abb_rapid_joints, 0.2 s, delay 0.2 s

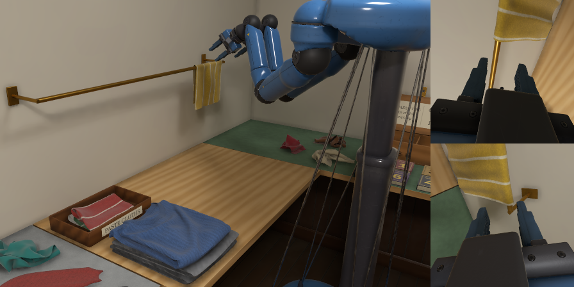R joints 15 45 119 13 -112 -94, 648 -325 543, 79 0 -61, 61 0 79, 44. L joints -42 55 90 -33 -100 -68, 647 -143 544, 79 0 -61, -61 1 -79, 44. Torso joints 751. Base. Camera -333 1438 769, 49 -80 -33, -85 -53 2
T_ROB_R: MoveAbsJ [15.2,45.2,118.7,13.1,-112.2,-94.4], vmax, fine, tool0;
T_ROB_R: g_MoveTo 43.6;
T_ROB_L: MoveAbsJ [-42.3,55.4,90.3,-32.6,-100.2,-67.7], vmax, fine, tool0;
T_ROB_L: g_MoveTo 43.6;
Set_torso [751.3];
Set_base [0.0,0.0,0.0];

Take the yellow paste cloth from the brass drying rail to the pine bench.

T_ROB_R: MoveAbsJ [14.9,45.2,118.9,12.7,-112.3,-94.3], vmax, fine, tool0;
T_ROB_L: MoveAbsJ [-42.2,55.2,90.8,-32.5,-100.3,-67.9], vmax, fine, tool0;
Set_base [-0.1,-15.7,0.0];
